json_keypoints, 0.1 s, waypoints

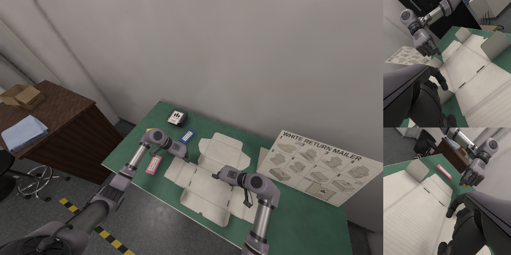R 450 -42 939, 14 7 -99, 2 100 8, 30, tips 16 16 108, 24 77 110, 5 43 74, -11 40 66, -27 38 59. L 464 207 937, 17 -13 -98, -1 99 -13, 29, tips 15 -16 109, 24 -77 110, 5 -43 74, -11 -40 66, -27 -37 60. Base. Camera 226 32 1649, 52 25 -81, 44 -90 0
{"right": {"points": [433.0, -50.7, 1056.9, 450.0, -66.7, 936.6, 450.9, -17.2, 940.4], "thumb": [15.6, 15.7, 108.3], "index": [23.7, 77.4, 110.0], "middle": [5.0, 43.3, 74.0], "ring": [-11.3, 40.0, 65.9], "little": [-27.0, 37.6, 59.3]}, "left": {"points": [443.5, 222.7, 1054.3, 464.0, 232.0, 933.9, 464.6, 183.0, 940.3], "thumb": [15.4, -15.7, 108.7], "index": [23.7, -77.3, 109.9], "middle": [5.0, -43.1, 74.5], "ring": [-11.3, -39.9, 66.0], "little": [-27.0, -37.5, 59.8]}, "base": [0.0, 0.0, 0.000]}

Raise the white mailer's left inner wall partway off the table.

{"right": {"points": [415.3, -12.5, 1023.7, 416.3, -36.5, 903.5, 416.3, 13.1, 903.8], "thumb": [15.5, 15.8, 108.3], "index": [24.3, 78.4, 110.1], "middle": [5.0, 43.3, 74.1], "little": [-27.1, 37.6, 59.3]}, "left": {"points": [400.8, 267.9, 1023.9, 417.6, 282.0, 903.3, 417.1, 232.4, 907.7], "thumb": [15.5, -15.7, 108.8], "index": [23.8, -77.2, 109.9], "middle": [5.0, -43.1, 74.9], "ring": [-11.4, -39.7, 65.6], "little": [-27.0, -37.2, 60.0]}, "base": [0.0, 0.6, 0.000]}
